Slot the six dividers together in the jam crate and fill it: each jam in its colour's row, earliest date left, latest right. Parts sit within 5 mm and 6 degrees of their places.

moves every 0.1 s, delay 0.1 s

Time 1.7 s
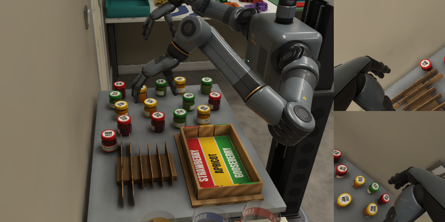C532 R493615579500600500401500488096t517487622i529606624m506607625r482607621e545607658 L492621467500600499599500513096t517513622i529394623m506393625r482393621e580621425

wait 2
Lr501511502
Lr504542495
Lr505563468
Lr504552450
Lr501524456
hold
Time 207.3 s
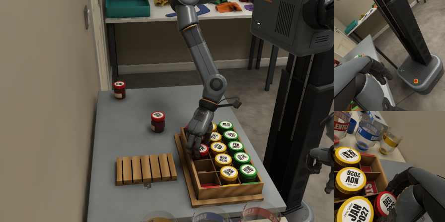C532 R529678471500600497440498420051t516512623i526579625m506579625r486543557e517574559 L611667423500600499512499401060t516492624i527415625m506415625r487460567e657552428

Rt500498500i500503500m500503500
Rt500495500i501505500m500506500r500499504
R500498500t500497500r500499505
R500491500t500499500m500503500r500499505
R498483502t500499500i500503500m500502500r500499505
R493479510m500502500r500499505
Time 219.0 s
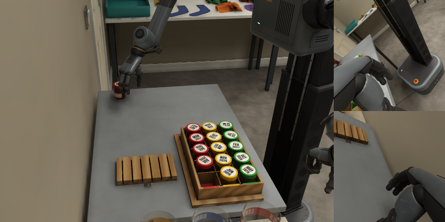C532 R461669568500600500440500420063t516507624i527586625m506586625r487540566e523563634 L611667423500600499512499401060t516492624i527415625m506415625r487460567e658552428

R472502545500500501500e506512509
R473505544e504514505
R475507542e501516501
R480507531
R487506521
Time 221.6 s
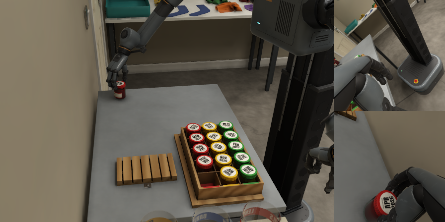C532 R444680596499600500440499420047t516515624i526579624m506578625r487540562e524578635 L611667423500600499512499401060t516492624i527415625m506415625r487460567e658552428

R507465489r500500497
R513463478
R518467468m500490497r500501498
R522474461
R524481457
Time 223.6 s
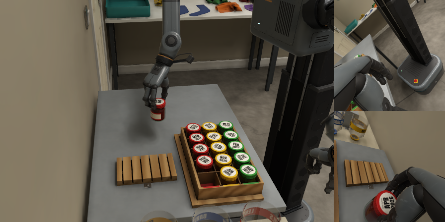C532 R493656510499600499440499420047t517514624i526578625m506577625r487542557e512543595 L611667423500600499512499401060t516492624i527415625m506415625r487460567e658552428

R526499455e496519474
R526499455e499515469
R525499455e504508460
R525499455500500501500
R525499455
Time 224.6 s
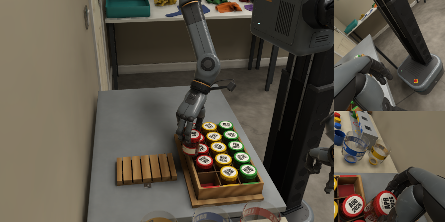C532 R522656460499600499439499420047t516514624i526578625m506577625r486543556e519554554 L611667423500600499512499401060t516492624i527415625m506415625r487460567e658552428

R523499458e524512467
R519499465e523510472
R514499475e517507482
R508498486e510506489
Re503503496
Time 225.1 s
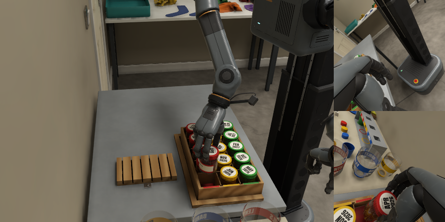C532 R532656441499600499439499420047t516514624i526578625m506577625r486543556e532559538 L611667423500600499512500401060t516492624i527415625m506415625r487460567e658552428

R500499500500499500500
hold
hold
R500507501498500500500
R500515501496501499500
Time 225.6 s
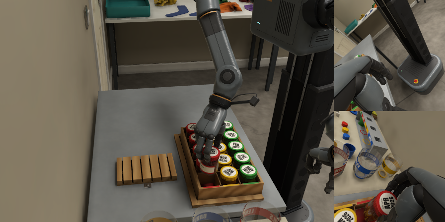C532 R533656440499600499440499420047t516514624i526578625m506577625r486543556e533560537 L611667423500600499512499401060t516492624i527415625m506415625r487460567e658552428

R500521501
R500524500
R501526500e501530502
R502525500e500535504
R500522500e501532506
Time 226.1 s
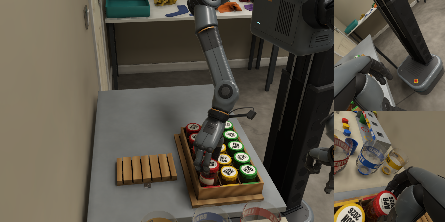C532 R533668440500600496439497421047t516514624i526578625m506577625r486543556e532572538 L611667423500600499512499401060t516492624i527415625m506415625r487460567e658552428

R500518501e502527505
R501514501e502521505
R501510500e502515504
R500504500
hold
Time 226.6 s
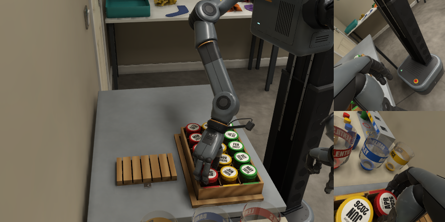C532 R533678440500600496439497421047t516514624i526578625m506577624r486543556e533586540 L611667423500600499512499401060t516492624i527415625m506415625r487460567e658552428

Rt503521496
hold
R500501500t503516498i499492499m500493498
R500501500500499500500t500505500i500497500m500498500
R501500501t499499500i500501500m500501500e499504503
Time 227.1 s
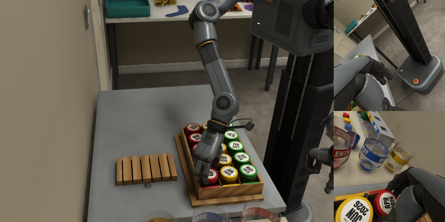C532 R533678440500600496439497421047t516514624i526578625m506577624r486543556e533586540 L611667423500600499512499401060t516492624i527415625m506415625r487460567e658552428

Rt499499500i500501500m500501500
Rt500498500i500502500m500502500
Rt500498500i500502500m500502500
Rt500495500i500505500m500506500r500499502
Rt501497500i500504500m500505500r500499505
R500498500r500499505
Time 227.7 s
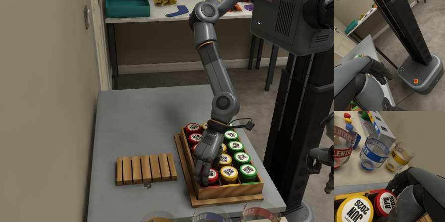C532 R533678440500600496440497420053t516511624i527581625m506580625r486543556e533587541 L611667423500600499512499401060t516492624i527415625m506415625r487460567e658552428

R500492500t501500500r500499505
R499484501r500499505
R499475504r500499505
R497469510
R494470524501500500500e476473520
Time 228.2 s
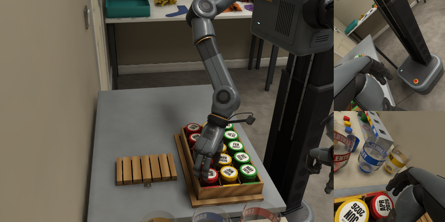C532 R533673441500600496440497420060t517509624i527585625m506585625r487541564e530583542 L611667423500600499512499401060t516492624i527415625m506415625r487460567e658552428

R490475539e472471529
R488484548e472476538
R488492551e476483539
R488498552501500500500
R487499552
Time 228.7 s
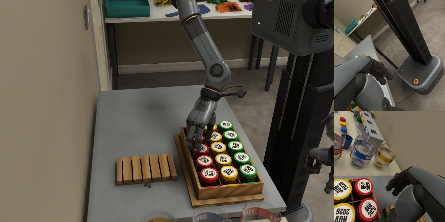C532 R527660461499600496440497420060t517509624i527585625m506585625r487541566e516570559 L611667423500600500512500401060t516492624i527415625m506415625r487460567e658552428

R487499553
R487499553502500499500e489489545
R488499553e494486544
R488498552501500500500e497488546
R487498552e501490548
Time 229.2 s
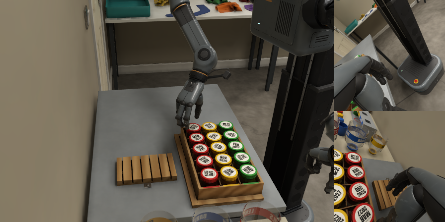C532 R520659490499600498440498420060t517509624i527585625m506585625r487541566e509565584 L611667423500600500512500401060t516492624i527415625m506415625r487460567e658552428

R487499551501500500500e504490548
R487498551e508489549
R488498551
R489498549
R489498545
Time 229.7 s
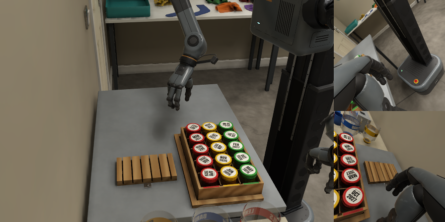C532 R512658519498600498440498420060t517509624i527585625m506585625r487541566e512559612 L611667423500600500512500401060t516492624i527415625m506415625r487460567e658552428

R491499535501500500500
R494500524e511492518
R497500512
hold
hold
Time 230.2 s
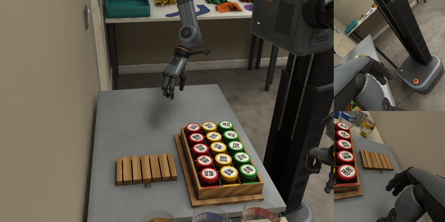C532 R508657536498600499440498420060t517509624i527585625m506585625r487541566e519556628 L611667423500600499512499401060t516492624i527415625m506415625r487460567e658552428

hold
hold
hold
hold
hold
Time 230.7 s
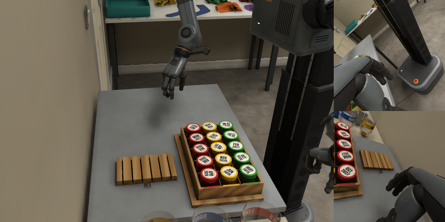C532 R508658536498600500440499420060t517509624i527585625m506585625r487541566e519556628 L611667423500600499512499401060t516492624i527415625m506415625r487460567e658552428

hold
hold
hold
hold
hold
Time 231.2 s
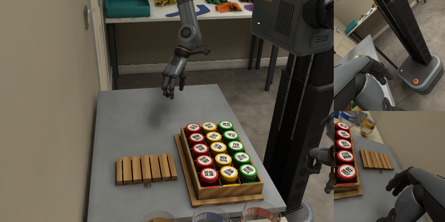C532 R508657535498600500440499420060t517509624i527585625m506585625r487541566e519556628 L611667423500600499512499401060t516492624i527415625m506415625r487460567e658552428

done
